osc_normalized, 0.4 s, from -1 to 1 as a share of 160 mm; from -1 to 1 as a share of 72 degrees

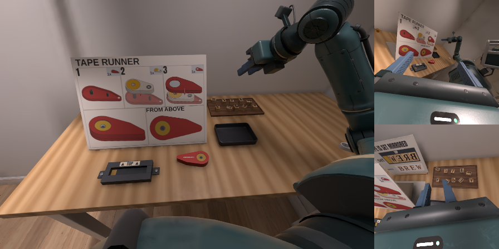R 471 -359 224, 71 2 -70, -2 -100 -5, 30. L 289 355 328, 40 -91 -11, -80 -41 44, 110. Base. Head -19 42. Camera 108 -28 394, 70 -25 -67, -33 -94 0

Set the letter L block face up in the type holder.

[0.261, -0.485, -0.419, 0.019, 0.171, -0.230, 0.46, 0.000, 0.000, 0.000, 0.000, 0.000, 0.000, -1.00, 0.000, 0.000, 0.000, 0.000, 0.000]
